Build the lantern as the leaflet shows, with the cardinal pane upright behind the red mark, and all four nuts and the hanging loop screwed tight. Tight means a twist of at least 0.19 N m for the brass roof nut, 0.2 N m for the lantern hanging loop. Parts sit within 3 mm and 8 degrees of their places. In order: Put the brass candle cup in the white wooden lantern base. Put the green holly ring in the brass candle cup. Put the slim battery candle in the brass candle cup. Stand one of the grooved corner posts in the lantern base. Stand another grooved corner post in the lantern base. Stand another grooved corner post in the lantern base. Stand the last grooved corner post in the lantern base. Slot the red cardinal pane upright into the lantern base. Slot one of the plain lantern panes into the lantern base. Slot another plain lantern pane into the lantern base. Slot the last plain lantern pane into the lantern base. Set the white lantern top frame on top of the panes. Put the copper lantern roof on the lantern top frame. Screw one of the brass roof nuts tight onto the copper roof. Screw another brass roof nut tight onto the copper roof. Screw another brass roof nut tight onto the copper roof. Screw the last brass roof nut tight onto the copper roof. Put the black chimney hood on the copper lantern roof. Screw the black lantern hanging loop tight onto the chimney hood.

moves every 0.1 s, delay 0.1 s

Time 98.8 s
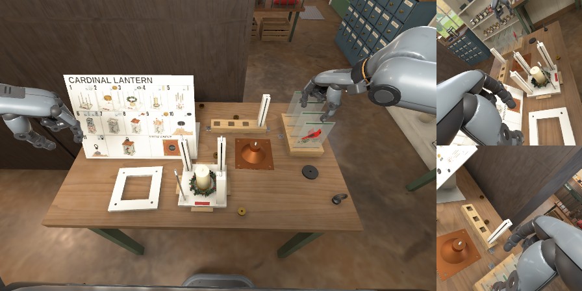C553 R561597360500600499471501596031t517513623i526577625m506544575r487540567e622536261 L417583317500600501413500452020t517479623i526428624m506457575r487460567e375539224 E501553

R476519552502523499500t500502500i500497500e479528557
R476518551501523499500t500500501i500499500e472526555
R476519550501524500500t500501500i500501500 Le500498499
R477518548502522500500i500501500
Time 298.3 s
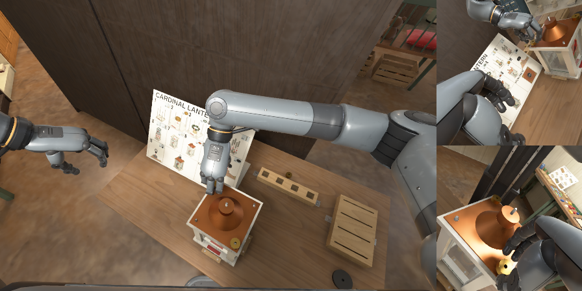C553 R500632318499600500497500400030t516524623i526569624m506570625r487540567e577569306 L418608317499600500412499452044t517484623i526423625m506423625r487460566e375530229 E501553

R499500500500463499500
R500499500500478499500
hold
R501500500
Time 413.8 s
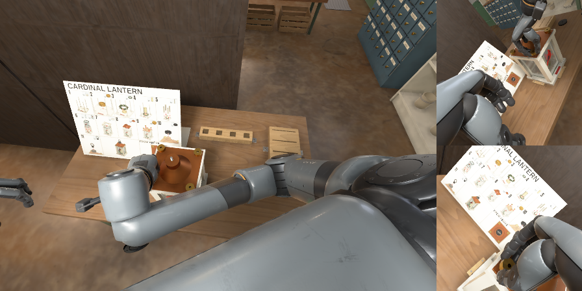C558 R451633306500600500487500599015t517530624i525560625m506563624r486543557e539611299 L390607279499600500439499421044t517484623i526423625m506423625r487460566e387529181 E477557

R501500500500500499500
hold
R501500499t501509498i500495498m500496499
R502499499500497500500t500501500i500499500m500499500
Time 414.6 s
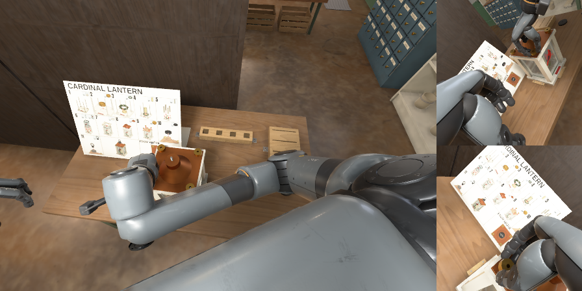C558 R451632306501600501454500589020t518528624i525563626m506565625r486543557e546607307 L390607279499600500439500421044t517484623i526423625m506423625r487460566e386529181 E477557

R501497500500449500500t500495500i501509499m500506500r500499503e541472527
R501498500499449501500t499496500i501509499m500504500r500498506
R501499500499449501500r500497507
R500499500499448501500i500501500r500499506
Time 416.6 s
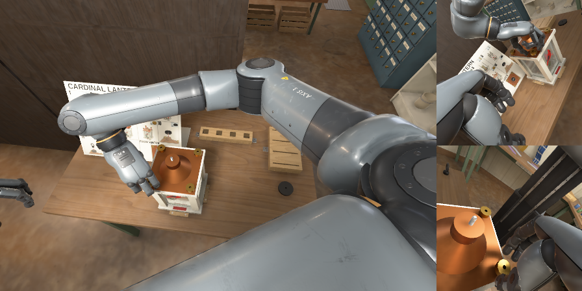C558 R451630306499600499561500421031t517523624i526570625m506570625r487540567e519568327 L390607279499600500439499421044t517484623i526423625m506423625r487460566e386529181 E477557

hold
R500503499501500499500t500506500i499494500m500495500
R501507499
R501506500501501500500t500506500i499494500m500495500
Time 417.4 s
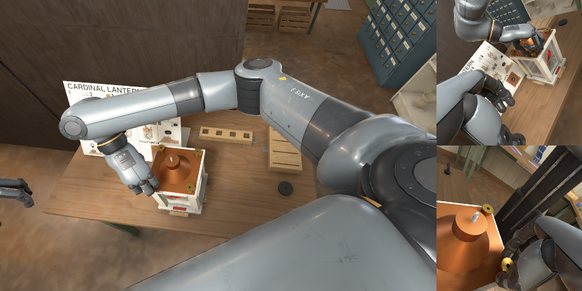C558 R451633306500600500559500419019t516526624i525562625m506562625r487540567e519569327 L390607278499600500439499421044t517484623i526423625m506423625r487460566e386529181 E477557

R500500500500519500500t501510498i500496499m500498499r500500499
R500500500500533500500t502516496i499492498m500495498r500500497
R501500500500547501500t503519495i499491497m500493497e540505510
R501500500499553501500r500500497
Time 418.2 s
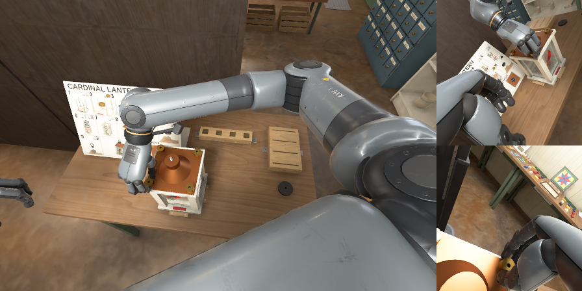C558 R451633306501600501446501416016t516529624i525561625m506562625r487540561e550573331 L390607279499600500439500421044t517484623i526423625m506423625r487460566e386529181 E477557

R500501500500550501500m500491496r500501497
R500501500500549501500
R500501500500548501500
R500501500501550500500r500501498
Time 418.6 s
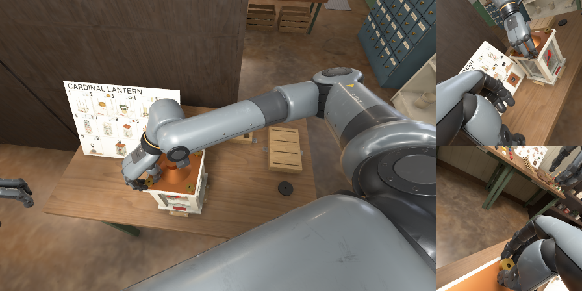C558 R451633306501600499403501475016t516529624i525561625m506562625r487541558e562580326 L390607278499600500439500421044t517484623i526423625m506423625r487460566e386529181 E477557

R500501500501552500500
R500501500501554500500
R500501501501554500500
R500501501501554499500
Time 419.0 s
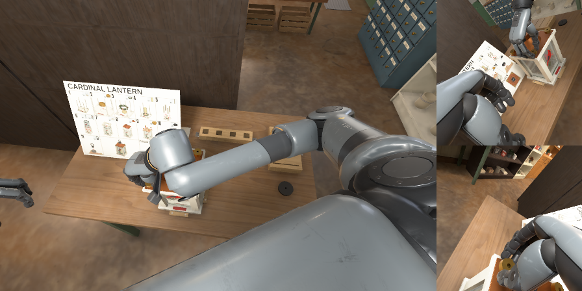C558 R451633306500600499419501559016t516529624i525561625m506562625r487542557e558599314 L390607279499600500439499421044t517484623i526423625m506423625r487460566e386529181 E477557

R500501501501554499500
R501501500501549499500e457524472
R501501500501541499500
R501501500501527498500
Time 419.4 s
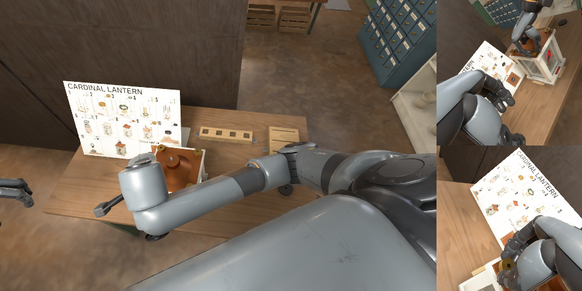C558 R451633306499600499471501596016t517529624i525561625m506562624r487542557e542610302 L390607279499600500439499421044t517484623i526423625m506423625r487460566e386529181 E477557

R501501500501512498500
hold
Rt502515495i499492497m500493497r500501500
Rt502516495m500492497
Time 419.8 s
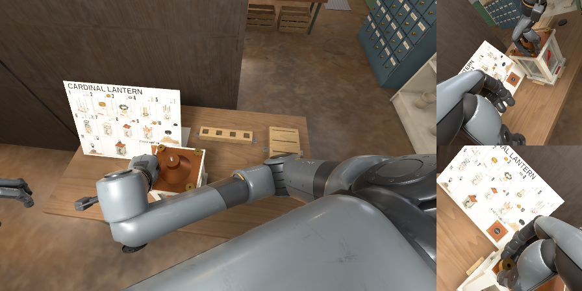C558 R451634306500600500488500599016t517529624i525561625m506562624r487542556e538611300 L390607279499600500439499421044t517484623i526423625m506423625r487460566e386529181 E477557

R501500499500498500500t501508498i500496499m500496499
R501499499500496500500t500500501i500500501m500501500r500499500
R501497499500486500500t500499500i500501500r500499500
R501494499500472500500t500498500i500501500m500502500e523487521
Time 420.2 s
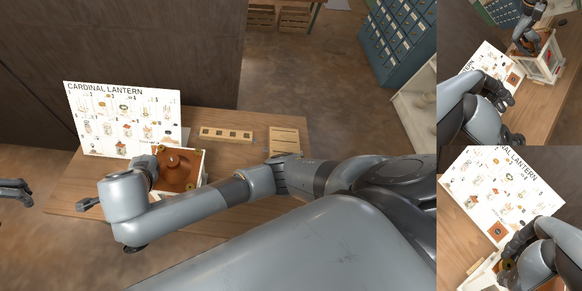C558 R451633306500600500483500598018t517528624i525562626m506563625r486542557e541610301 L390607278499600500439499421044t517484623i526423625m506423625r487460566e386529181 E477557

R501493500500460500500t500498499i500501499e533480528
R501494500500453500500t500497500i500502500m500503500e539475528
R501497500500449500500t500495500i501508499m500506500r500499504e539471527
R501498500499448500500t500497500i501507499r500498506
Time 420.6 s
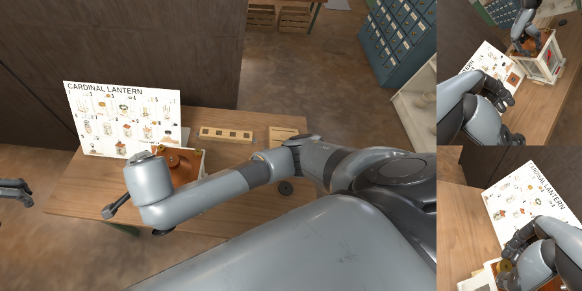C558 R451631306501600500429501570023t517526624i525565625m506566625r487542557e555600313 L390607278499600500439500421044t517484623i526423625m506423625r487460566e386529181 E477557

R501499500499449501500r500499508
R500498500499449501500i500501500
R500499501499449501500r500500504
R500499501499449501500
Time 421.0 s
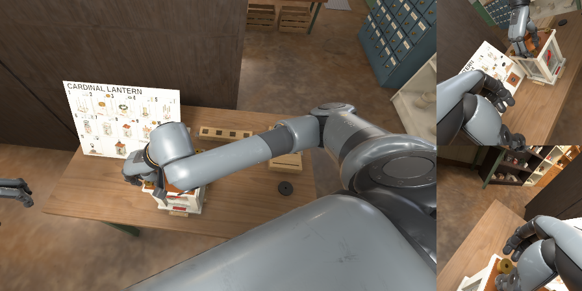C558 R451631306501600501400501501031t517523624i526571624m506570625r487540565e563583324 L390607279499600500439499421044t517484623i526423625m506423625r487460566e386529181 E477557

R500499502499449500500r500500502
R499498502500449500500
R499497500499449501500
R499497499499448500500
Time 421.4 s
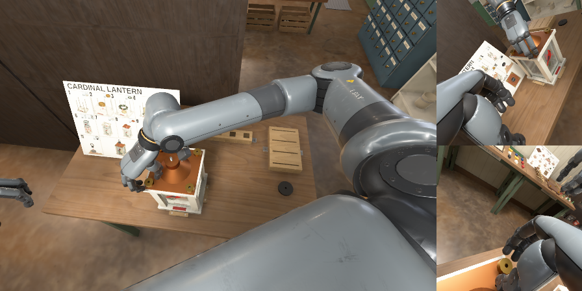C558 R451631306500600501427501432031t517523624i526570625m506570625r487540567e552570331 L390607278499600500439499421044t517484623i526423625m506423625r487460566e386529181 E477557

R499498500499448500500
R499499500499448500500
R499499500500448499500
R500499500500448499500
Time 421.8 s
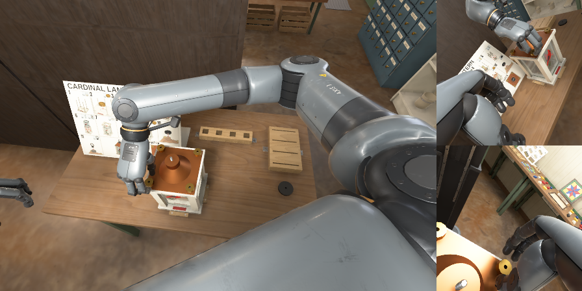C558 R451630306499600500495500400031t517523624i526570625m506570625r487540567e533570331 L390607278499600500439499421044t517484623i526423625m506423625r487460566e386529181 E477557

R500499500500453499500
R500499500501461499500e466490492
R500499500501474499500
R500500500500488500500
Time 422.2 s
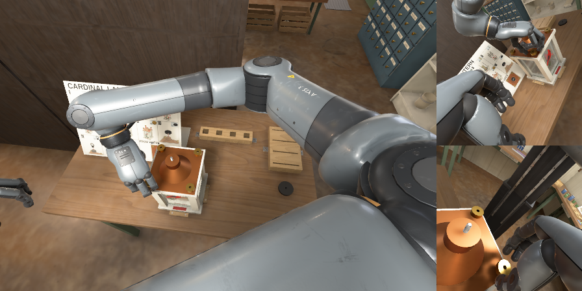C558 R451630306499600500556500417031t517523624i526570625m506570625r487540567e519567328 L390607279499600500439499421044t517484623i526423625m506423625r487460566e386529181 E477557

R500500500500497500500
hold
hold
hold
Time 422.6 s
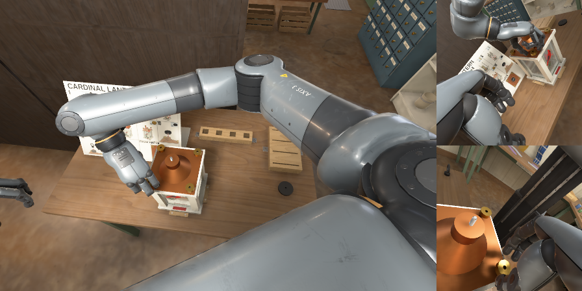C558 R451630306500600500560500420031t517523624i526570625m506570625r487540567e518567327 L390607278499600500439499421044t517484623i526423625m506423625r487460566e386529181 E477557

R500504499t500503500i500497500m500496500
R500508499t500505500i500495500m500494500
R501507500
R501504500500501500500t500504500i500495500m500494500
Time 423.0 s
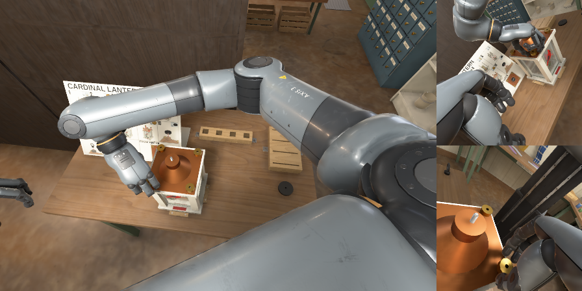C558 R451632306500600500560500420023t517527624i525566625m506565625r487540567e518568327 L390607279499600500439499421044t517484623i526423625m506423625r487460566e386529181 E477557

R500501500500503500500t500504500i500495500m500494500
R500500500500505500500t500499500i500495500m500494500
R500500500500511500500i499495500m500499499
R500500500500519500500t501505499i500498499m500497498
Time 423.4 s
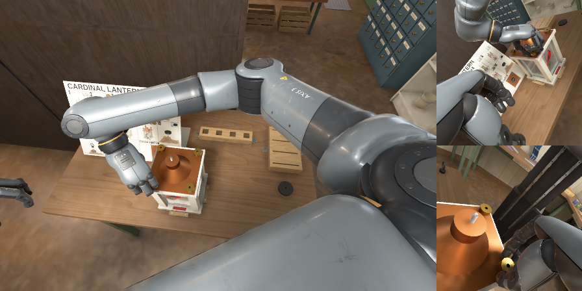C558 R451633306500600500549500413019t516526624i525562625m506562625r487540567e520569328 L390607279499600500439500421044t517484623i526423625m506423625r487460566e386529181 E477557

R500501500500533501500t501512497i500496498m500495497r500500497
R500501500500546501500t502518495i500494497m500492497e540506509
R501500500500552500500t502516496m500494498r500500497
R501500499499554500500t502516496i499492498m500493498r500500497
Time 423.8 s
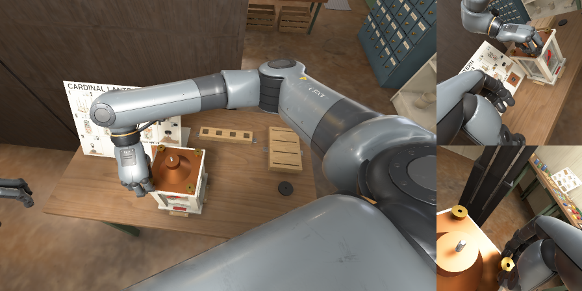C558 R451633306500600501493501400016t516529623i525563624m506561624r487540564e535571330 L390607278499600500439499421044t517484623i526423625m506423625r487460566e386529181 E477557

R501501499499554501500m500493497r500500497
R501501499500553501500r500500497e546500500
R501501499500551500500r500500497
R500502499500550500500
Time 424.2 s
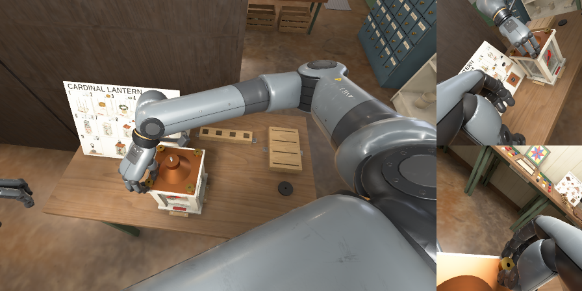C558 R451633306501600501424501435016t516530623i525563625m506561624r487540561e554572331 L390607278499600500439499421044t517484623i526423625m506423625r487460566e386529181 E477557

R500501499500549501500r500501497
R500501499500548501500e521535480
R500502498500549500500
R500502499500552500500r500501499
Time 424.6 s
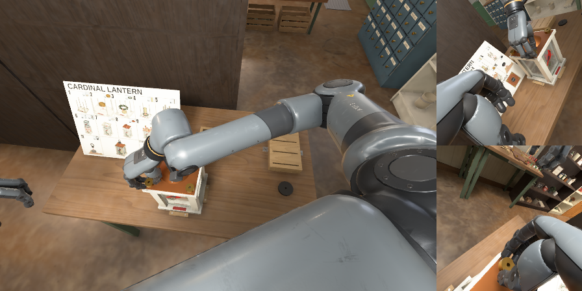C558 R451633306501600499400501503016t516530623i525563625m506561624r487541558e563585323 L390607278499600500439499421044t517484623i526423625m506423625r487460566e386529181 E477557

R499502499501554500500
R499502499501554500500
R500502499501554500500e465536472
R500502500501554499500
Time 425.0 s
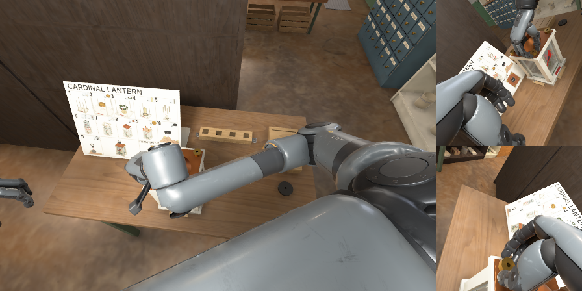C558 R451634306500600499433500574016t516530623i525563625m506561624r487542557e554602311 L390607279499600500439499421044t517484623i526423625m506423625r487460566e386529181 E477557

R499502500501549499500
R500501499501541499500
R500501499500527498500
R500501499500511498500
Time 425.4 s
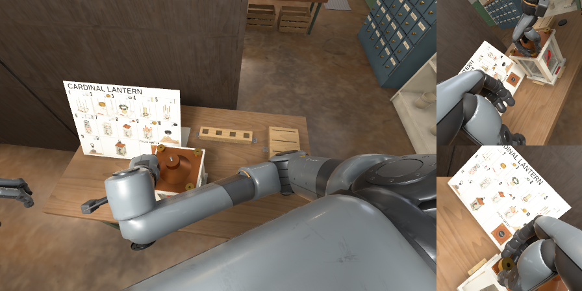C558 R451634306500600499486501599016t516530623i525563625m506561624r487542557e539611300 L390607279499600500439499421044t517484623i526423625m506423625r487460566e386529181 E477557

hold
hold
Rt504514496m500494498r500501499
R500500499500498500500t502507498i500496499m500497499
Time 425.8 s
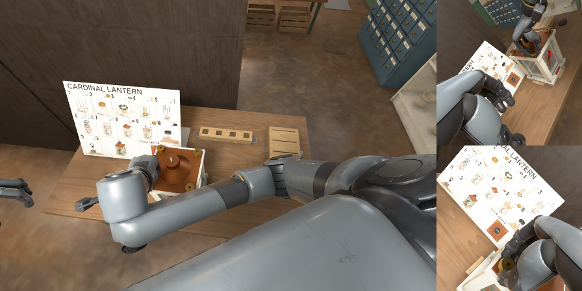C558 R451634306500600500487500599016t516530623i525563625m506561624r486542557e538611299 L390607278499600500439499421044t517484623i526423625m506423625r487460566e386529181 E477557

R499499499500493500500t499500500i500501500m500501500r500499500e504495508
R499496499500480500500t499499500r500499501
R499493499500466500500t499498500i500501500m500501500
R500494500500457500500t500498500i500502500m500501500
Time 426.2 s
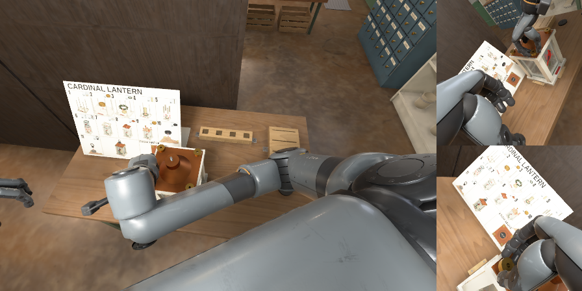C558 R451632306501600500460500592020t516528624i525564625m506564625r487542557e545607305 L390607278499600500439499421044t517484623i526423625m506423625r487460566e386529181 E477557

R501496499500452500500t500497500i500504500m500502499e539473529
R501498499500449500500t501495500i501506500m500507499r500499504e537467528
R501499500500449500500t501497500m500506500r500499505
R501499501499449501500t501498500i500502500r500498506
